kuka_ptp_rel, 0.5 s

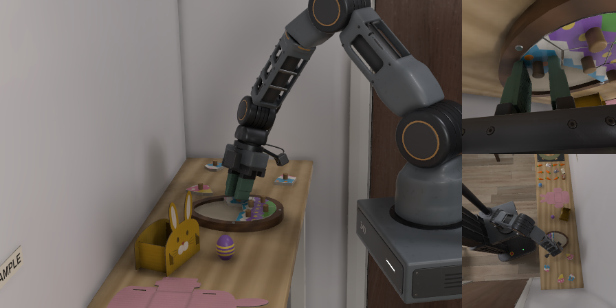R joints 49 38 107 34 37 -109, 403 -300 38, 29 18 -94, -53 85 0, 23. Torso joints 481. Base. Camera 617 1336 690, -12 -94 -32, -99 13 -3

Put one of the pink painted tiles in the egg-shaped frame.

PTP_REL {A1 1.11, A2 -2.07, A3 -3.68, A4 -3.86, A5 4.96, A6 4.83}
GRIP(30.4)
